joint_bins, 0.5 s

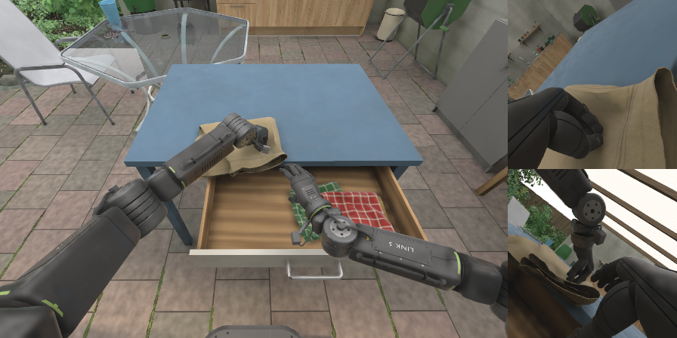R joints 32 51 -73 120 -43 -45 95, 496 -94 833, 66 27 -71, 66 26 71, 74, tips 13 -4 105, 18 83 105, 3 83 105, -10 83 102, -23 82 89. L joints 56 7 -59 61 34 -50 20, 666 -25 809, 12 -6 -99, -88 46 -14, 0, tips 12 -34 103, 18 -46 105, 3 -46 105, -11 -42 102, -24 -44 92. Torso joints 672. Base. Head 0 50. Camera 130 -1 1338, 64 0 -77, 0 -100 0

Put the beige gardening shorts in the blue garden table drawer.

128 128 128 128 128 128 128 235 128 128 128 128 128 128 128 128 128 128 128 128 128 128 128 132 129 131 137 124 116 137 7 128 128 128 128 128 128 128 128 128 128 128 128 128 128 128 128 128 128 128 128 128
